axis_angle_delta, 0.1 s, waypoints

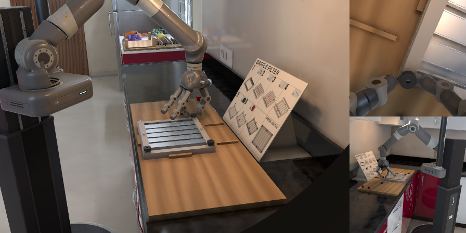R 457 417 71, -1 -3 -100, -53 -85 3, 33, tips 0 -28 176, 30 113 167, 0 28 179, -30 124 158. Base. Camera 1110 -829 586, -48 80 -36, 86 50 -3

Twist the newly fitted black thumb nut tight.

position: 0.0 0.0 0.0; rotation: 0.19 0.36 0.91 0.2; gripper: 3.1; thumb: 0.0 0.0 0.0; index: 0.0 0.6 -0.5; middle: 0.0 -0.2 -0.1; ring: 0.0 0.1 -0.1
base: 0.1 0.0 0.0
